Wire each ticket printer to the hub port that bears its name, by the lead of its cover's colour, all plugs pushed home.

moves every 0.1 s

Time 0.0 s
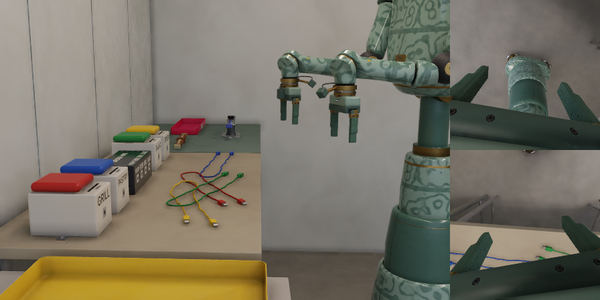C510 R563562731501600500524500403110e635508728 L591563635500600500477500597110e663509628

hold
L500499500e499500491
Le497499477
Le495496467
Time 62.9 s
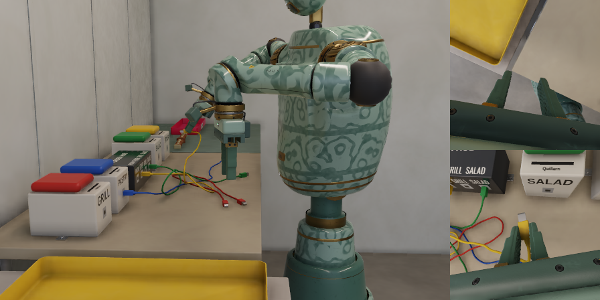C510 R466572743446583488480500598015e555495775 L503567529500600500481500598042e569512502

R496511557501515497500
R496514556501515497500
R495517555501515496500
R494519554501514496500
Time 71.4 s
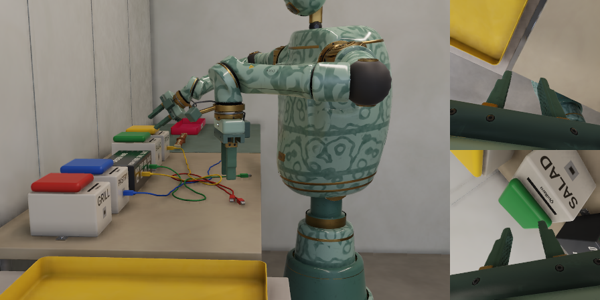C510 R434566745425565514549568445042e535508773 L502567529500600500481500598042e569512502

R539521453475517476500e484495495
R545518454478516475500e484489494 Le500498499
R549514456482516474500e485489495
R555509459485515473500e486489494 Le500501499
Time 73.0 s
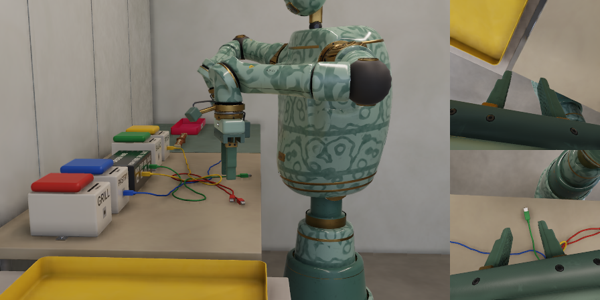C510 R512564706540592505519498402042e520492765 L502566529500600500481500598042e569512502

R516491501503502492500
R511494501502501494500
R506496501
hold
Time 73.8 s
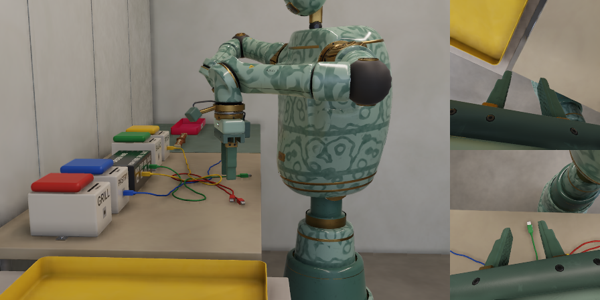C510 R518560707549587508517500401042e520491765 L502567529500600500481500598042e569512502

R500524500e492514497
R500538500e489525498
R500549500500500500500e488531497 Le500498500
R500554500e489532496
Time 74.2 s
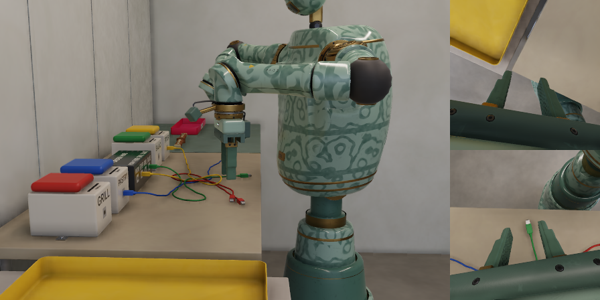C510 R518576706550586509517500401042e515499764 L503566529500600500481500598042e569511502

R500552500e490532494
R500541500e494526495
R500528500e498520497
R499514500
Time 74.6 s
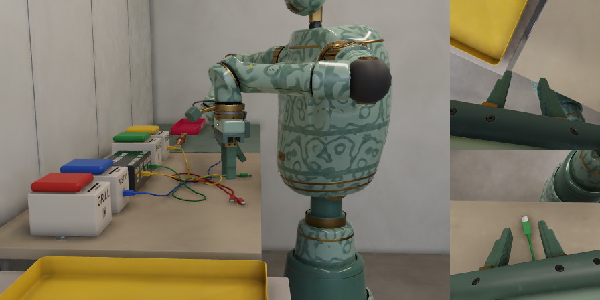C510 R518594706550586509517500401042e511511761 L502566529500600500481500598042e569511502

R500505500
hold
hold
R501508501500500500488
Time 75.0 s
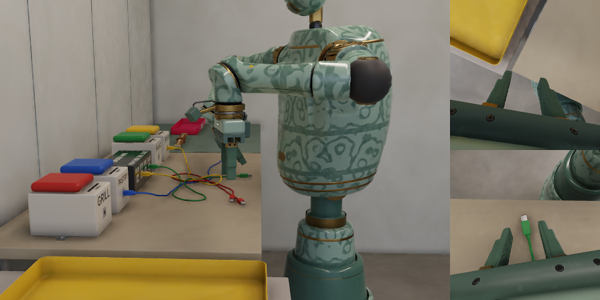C510 R518596706549587508517500401041e511512761 L503566529500600500481500598042e569511502

R503517502
R504523502
R503525502500499501500
R502519501
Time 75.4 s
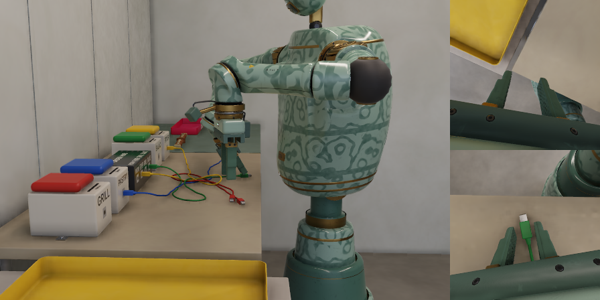C510 R519606707549586509518500402030e510516759 L503567529500600500481500598042e569511502

R502511500
R501505500
hold
hold
R500500500500500500470
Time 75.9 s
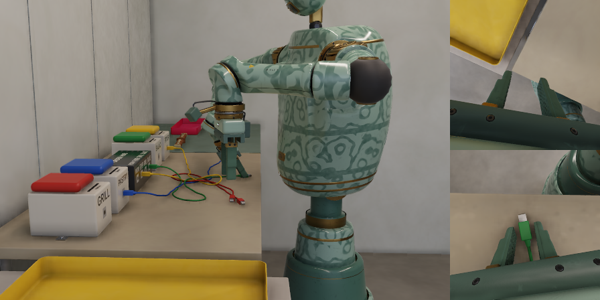C510 R520608707549587509518500402030e509517759 L503566529500600500481500598042e569511502

hold
hold
hold
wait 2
R500498501
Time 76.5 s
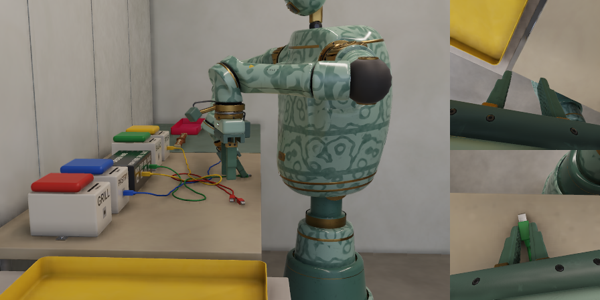C510 R520608707549587509518500402015e509517759 L503567529500600500481500598042e569511502

R496489503
R492480506500499500500
R491480508500492500500
R490484509500485500500
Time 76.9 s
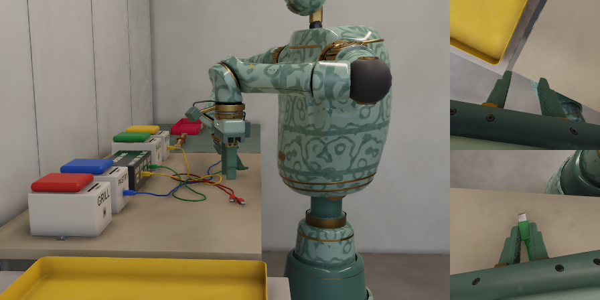C510 R516600710548587513526500403015e511514761 L503566529500600500481500598042e569511502

R489488509500481500500
R489490510500481500500
R488491511500481500500
R488491511501481500500
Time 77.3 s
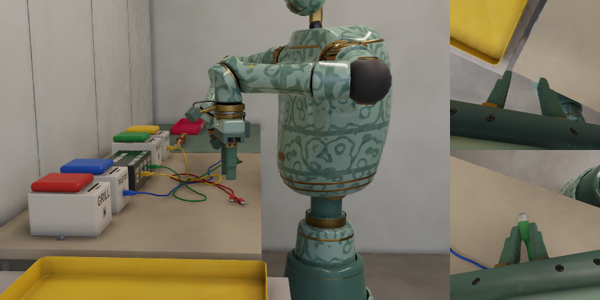C510 R511596715543587525552500415015e509512760 L503566529500600500481500598042e569511502

R487492511501481500500
R486493511500481500500
R486495511500481500500
R486495512500481500500
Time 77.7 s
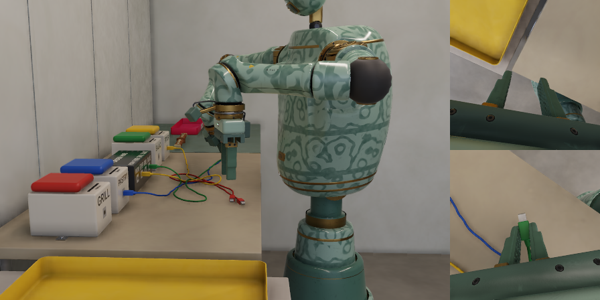C510 R505593719534587537574499433015e508511759 L503566529500600500481500598042e569511502

R485495512500481500500
R485496511500481501500
R485497511500481501500
R485497511500481500500
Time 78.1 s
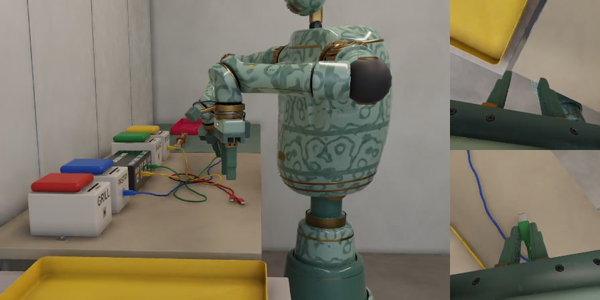C510 R498592724522587544590499457015e509510760 L503567529500600500481500598042e569511502

R485497511501481500500
R485497511501481501500
R485498511500481501500
R485498511500481500500
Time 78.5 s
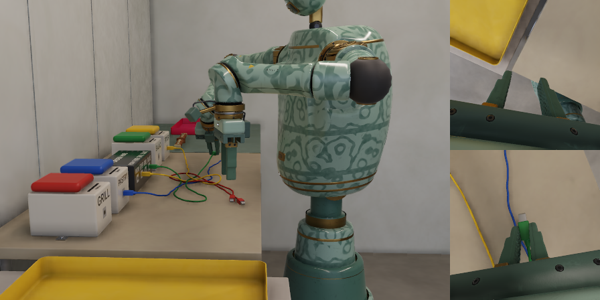C510 R492591729508587549599500484015e512510762 L503567529500600500481500598042e569511502

R485498511500481500500
R484499510500481501500
R484499510500481501500
R485499510500481500500
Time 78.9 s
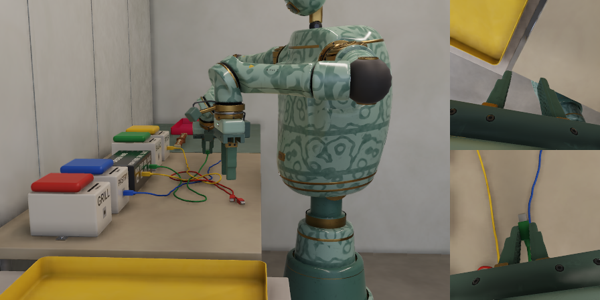C510 R485590734494587550599500513015e516511765 L503567529500600500481500598042e569511502

R485499510500481500500
R485499510500481501500
R485499510500481501500
R485499509500481500500
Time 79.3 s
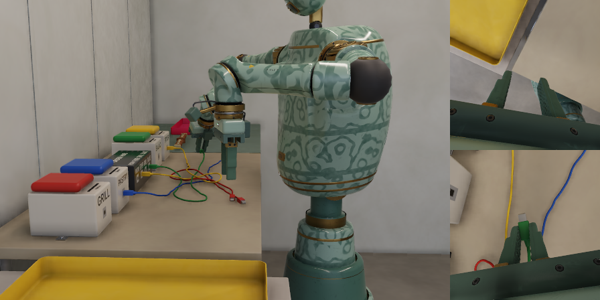C510 R479590738482586547593500537015e522511768 L503567529500600500481500598042e569511502

R484499509500481500500
R484499509499481500500
R485499508499481500500
R485499508500481501500
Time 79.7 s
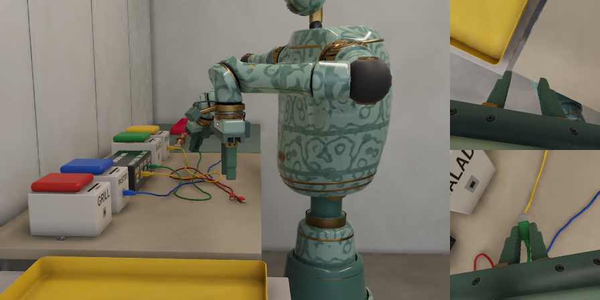C510 R471590742468587538577500564015e529510771 L503566529500600500481500598042e569511502

R485500508500481501500
R485501508500481500500
R485501507500481500500
R485502507500480501500
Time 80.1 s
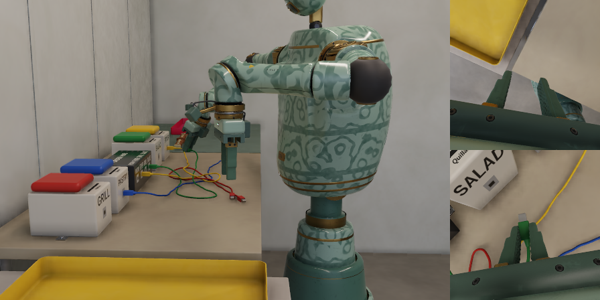C510 R464591745459587528555499583015e534509773 L503566529500600500481500598042e569511502

R485502507500480501500
R485503506500481500500
R485504505500481500500
R485504504500481500500
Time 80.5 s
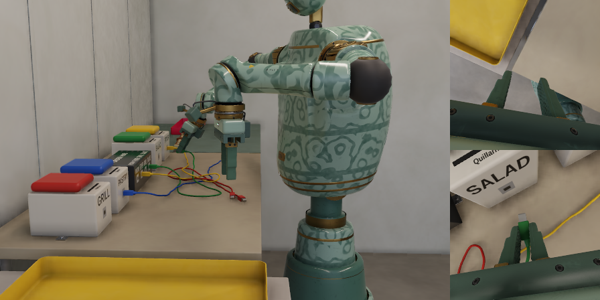C510 R458593748453587515529499596015e537509773 L502567529500600500481500598042e569511502

R485505504500481500500
R485507503500482501500
R485510503500488501500
R485512502500495500500
